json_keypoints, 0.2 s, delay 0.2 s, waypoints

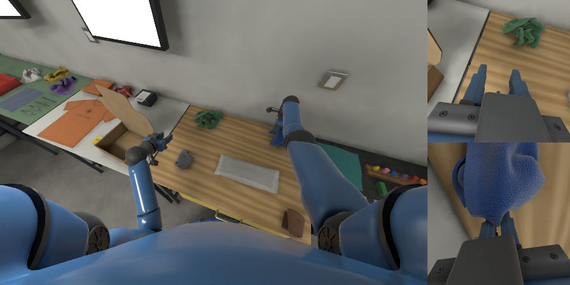R 685 -399 877, 0 -1 -100, -92 39 -1, 12. L 550 251 991, 82 -22 -53, -26 -96 0, 40. Base. Head 0 56. Camera 101 0 1598, 56 0 -83, 0 -100 0
{"right": {"points": [684.4, -398.5, 997.4, 699.6, -405.8, 877.5, 670.0, -393.2, 877.3]}, "left": {"points": [452.0, 278.1, 1054.5, 542.1, 222.7, 990.4, 557.9, 280.3, 990.6]}, "base": [0.0, 0.0, 0.000], "head": [0.001, 0.977]}

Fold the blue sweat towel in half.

{"right": {"points": [684.9, -398.4, 1017.5, 697.7, -404.7, 897.7, 673.1, -394.5, 897.4]}, "left": {"points": [452.4, 278.0, 1074.6, 542.5, 222.6, 1010.5, 558.3, 280.3, 1010.7]}, "base": [-0.3, 0.1, 0.000]}
